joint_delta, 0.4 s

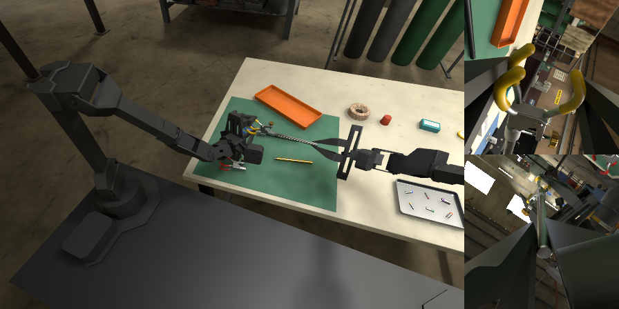R joints 40 20 112 116 55 172, 364 -24 138, 5 99 -11, -64 -5 -76, 8. L joints 62 2 136 -122 51 62, 376 165 135, 92 -33 -19, 23 7 97, 46. Camera -137 29 639, 58 24 -78, 38 -93 0

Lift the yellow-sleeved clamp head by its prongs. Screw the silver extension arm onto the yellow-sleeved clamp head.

R500500500501500495516 L500500500500499498490
